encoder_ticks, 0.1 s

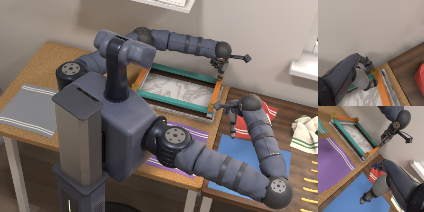R joints 92 83 -78 133 -87 63 -170, 405 -244 931, 0 0 -100, 74 67 0, 96, tips 15 -12 123, 21 106 124, 4 106 125, -13 107 122, -28 104 102. L joints 95 -3 -95 57 60 -86 89, 671 -33 885, 0 0 -100, -89 -46 0, 37, tips 15 -21 125, 23 -73 126, 7 -72 125, -10 -40 66, -21 -39 60. Torso joints 564. Base. Camera -755 -732 2144, 59 42 -69, 63 -77 8
3093,2989,1159,3562,1063,2769,116,96,15,-12,123,21,106,124,4,106,125,-13,107,122,-28,104,102,3125,2018,964,2701,2731,1065,3058,37,15,-21,125,23,-73,126,7,-72,125,-10,-40,66,-21,-39,60,564,0,0,2048

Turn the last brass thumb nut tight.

3093,2989,1159,3562,1062,2768,117,96,15,-12,123,21,106,124,4,106,125,-13,107,122,-28,104,102,3110,2001,986,2663,2707,1041,3067,37,15,-21,124,23,-73,126,6,-73,125,-10,-40,66,-21,-39,60,564,0,0,2048
